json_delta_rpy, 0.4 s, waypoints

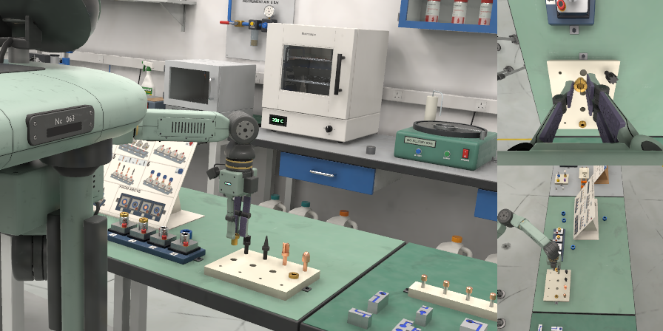R 759 -127 99, 0 -1 -100, 97 -23 0, 21. Base. Camera -605 -614 584, 92 31 -22, 34 -94 7

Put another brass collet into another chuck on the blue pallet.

{"arm": {"position": {"x": 25.0, "y": 143.7, "z": 23.1}, "rotation": {"roll": 0.1, "pitch": 0.0, "yaw": 0.0}, "grip": 0.10}}
